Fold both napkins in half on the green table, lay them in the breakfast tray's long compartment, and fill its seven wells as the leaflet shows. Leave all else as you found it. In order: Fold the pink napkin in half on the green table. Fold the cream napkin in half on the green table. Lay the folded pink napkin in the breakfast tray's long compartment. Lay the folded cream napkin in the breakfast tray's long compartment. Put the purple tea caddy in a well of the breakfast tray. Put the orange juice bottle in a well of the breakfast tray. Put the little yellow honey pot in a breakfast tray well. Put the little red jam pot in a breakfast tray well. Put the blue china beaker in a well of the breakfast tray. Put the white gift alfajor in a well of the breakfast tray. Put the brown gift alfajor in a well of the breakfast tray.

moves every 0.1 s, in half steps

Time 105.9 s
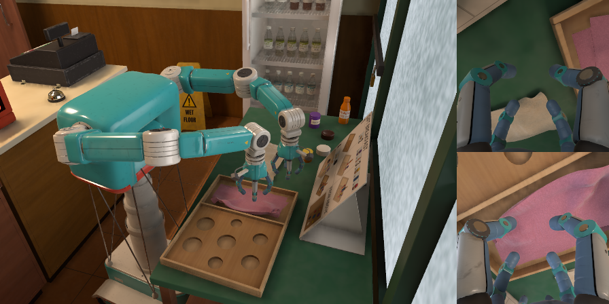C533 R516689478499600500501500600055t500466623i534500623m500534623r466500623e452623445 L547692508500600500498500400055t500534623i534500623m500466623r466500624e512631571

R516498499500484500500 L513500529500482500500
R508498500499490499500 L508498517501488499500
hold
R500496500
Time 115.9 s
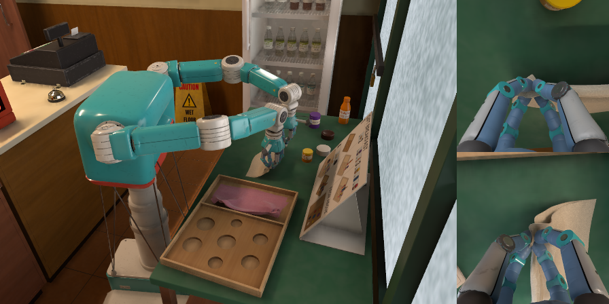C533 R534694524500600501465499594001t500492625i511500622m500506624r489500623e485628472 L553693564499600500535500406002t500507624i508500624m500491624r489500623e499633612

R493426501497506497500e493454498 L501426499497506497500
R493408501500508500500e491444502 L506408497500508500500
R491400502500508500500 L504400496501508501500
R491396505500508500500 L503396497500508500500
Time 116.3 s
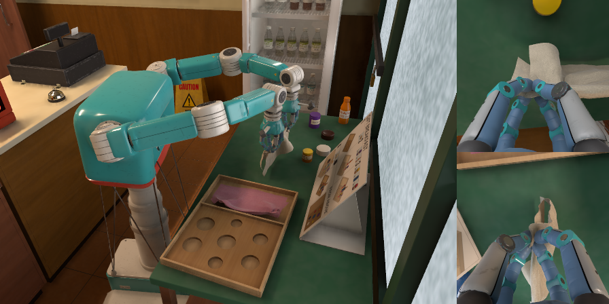C533 R533674525500600500470500595001t500492625i511500622m500506624r489500623e483617472 L554674564500600500530500405002t500507624i508500624m500491624r489500623e498624610

R488400505500510500500 L500400500500510500500
R480414513500514500500 L496414504500514500500
R469432520500518500500 L491432505500518500500
R463456525500524500500e487466506 L496456504500524500500
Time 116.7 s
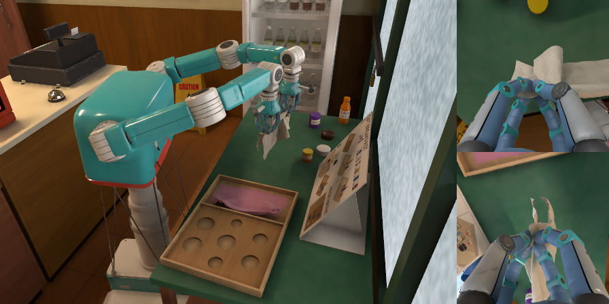C533 R528658528500600500481500598001t500492625i510500622m500506624r489500623e480609473 L553657564500600500519500402002t500507624i508500624m500491624r489500623e496615608

R465474527500530500500 L503474497500530500500
R466484525500532500500 L505484493500532500500
R468486527501532499500 L503486492500532500500
R466488531501532499500 L499488493500532500500
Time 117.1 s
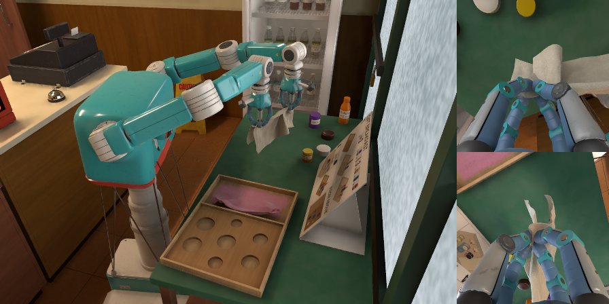C533 R522655533500600500502500600001t500492625i510500621m500506624r489500623e478604475 L554655563500600500498500400003t500507624i508500624m500491624r490500623e495614604

R466488531500532500500 L497488494500532500500
R466490534501532501500 L496488493500534500500
R466490537501534501500e489480521 L493490493500534500500
R467490538500534500500 L490490492500532500500
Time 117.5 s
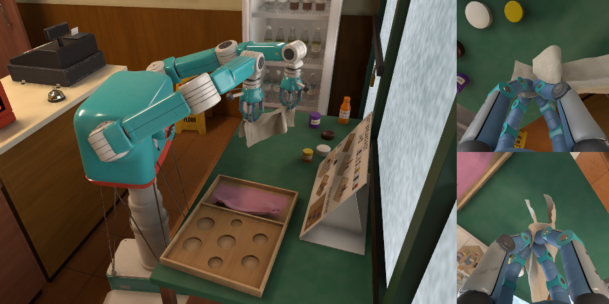C533 R514653541500600500530500595001t500492625i510500621m500507624r490500623e476600478 L553653561500600500470500405003t500507624i508500624m500491624r490500623e495614602

R467490538500532500500 L488490492500532500500
R470492538500532500500 L488492492500532500500
R473492538501532499500 L486492491500532500500i482500488
R477492534504530499500 L486490491499528499500
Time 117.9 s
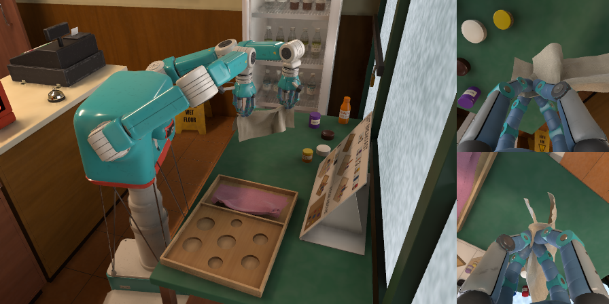C533 R508652549500600500552499586001t500492625i510500621m500507624r490500623e474597484 L551651560500600500448500414003t500507624i508500624m500491624r490500623e495613603

R479492530506524497500 L488492492499524499500
R485494519506518497500 L490494495500518500500
R489496512504510499500 L493494498500512500500
R496496504500504500500 L496496498
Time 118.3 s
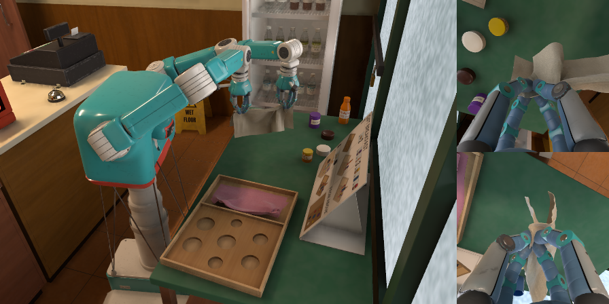C533 R506651553501600504561496579001t500492625i510500621m500507624r490500623e473596485 L550650559500600500439500421003t500507624i508500624m500491624r490500623e495612604

R499496501
R499496501500500500500
hold
L497496500
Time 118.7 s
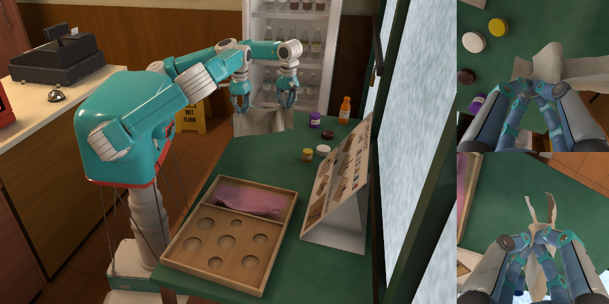C533 R506651553501600503561497579001t500492625i510500621m500507624r490500623e473596486 L550651559500600500439500421003t500507624i508500624m500491624r490500623e495612604

hold
hold
B500500498
B499500489
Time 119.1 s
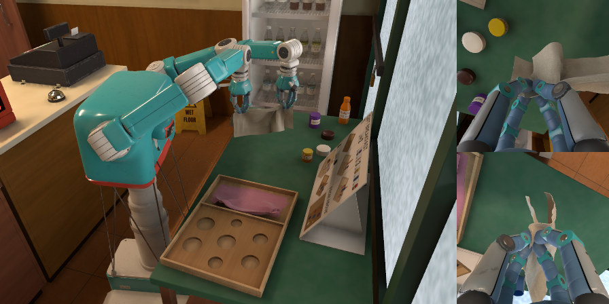C533 R506651553501600503561497579001t500492625i510500621m500507624r490500623e473596486 L550651558500600500438500421003t500507624i507500624m500491624r490500623e495612604

B498500475
R496498498 L497496497 B497500460
R497498497 B496498448
R500498497 L499498496 B495497439
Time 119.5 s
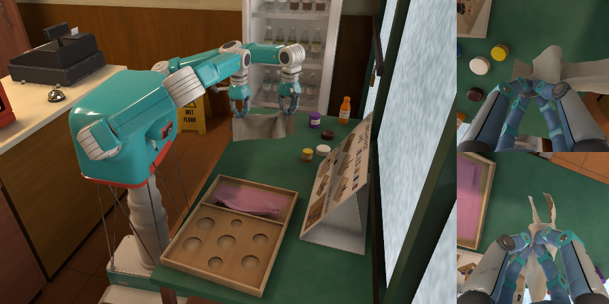C533 R505651541502600503571497571001t500492625i510500621m500507624r490500623e465596480 L549650541500600500429500429003t500507624i507500624m500491624r490500623e500612595

R500498497500502500500 B495495432
B495492427
B495490426
L500498500 B494487428
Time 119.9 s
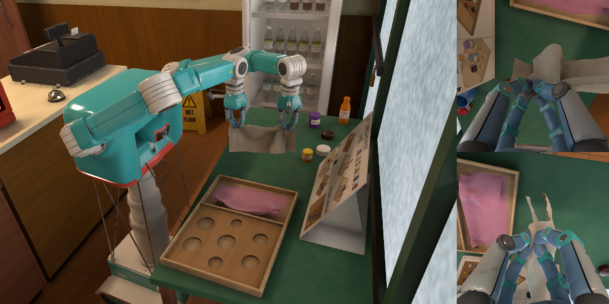C533 R501651523502600503584497555001t500492625i510500621m500507624r490500623e450596470 L544650514500600500416500445003t500507624i507500624m500491624r490500623e507612577

B495485433
B496482439
B497480452
B499478465
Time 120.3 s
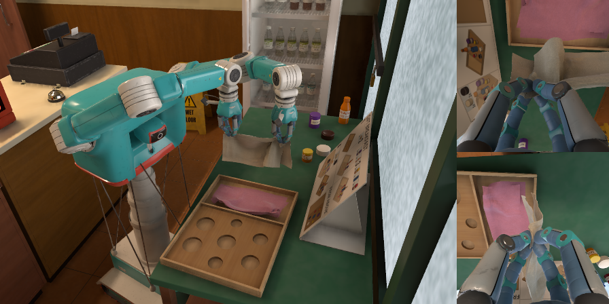C533 R496651511503600503591497542001t500492625i510500621m500507624r490500623e438596466 L538651496500600500410500457003t500507624i507500624m500491624r490500623e509612562

R498496504 B501477478
L497496503
hold
hold
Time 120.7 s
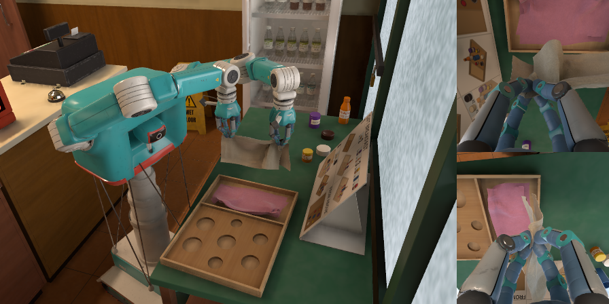C533 R495651509503600502592497540001t500492625i510500621m500507624r490500623e434596465 L537651493500600500409500460003t500507624i507500624m500491625r490500623e510612559

hold
hold
R500498503
hold
